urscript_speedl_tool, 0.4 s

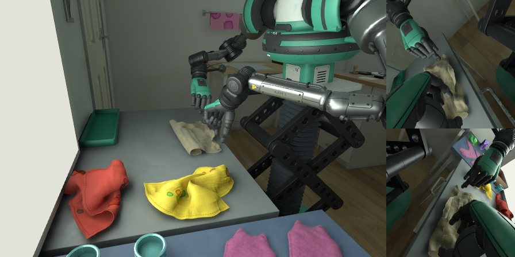R 43 308 877, -9 100 -1, 21 1 -98, 29, tips 15 16 124, 15 77 125, 7 44 74, -10 41 66, -21 39 60. L 91 308 680, -9 100 -2, 27 1 -96, 25, tips 15 -19 124, 15 -74 125, 6 -43 74, -10 -40 66, -21 -39 59. Base. Camera 1089, 1 39 92, 100 -2 0

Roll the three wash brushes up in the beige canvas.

speedl(in_tool([-0.041, -0.021, -0.051, 0.00, 0.13, 0.11]), a=5) # right
rq_move(179) # right
set_thumb([0.000, 0.000, 0.000]) # right
set_index([0.000, 0.000, 0.000]) # right
set_middle([0.000, 0.000, 0.000]) # right
set_ring([0.000, 0.000, 0.000]) # right
set_little([0.000, 0.000, 0.000]) # right
speedl(in_tool([-0.045, 0.003, -0.051, -0.02, 0.15, -0.11]), a=5) # left
rq_move(189) # left
set_thumb([0.000, 0.000, 0.000]) # left
set_index([0.000, 0.000, 0.000]) # left
set_middle([0.000, 0.000, 0.000]) # left
set_ring([0.000, 0.000, 0.000]) # left
set_little([0.000, 0.000, 0.000]) # left
set_base([0.000, 0.000, 0.000])
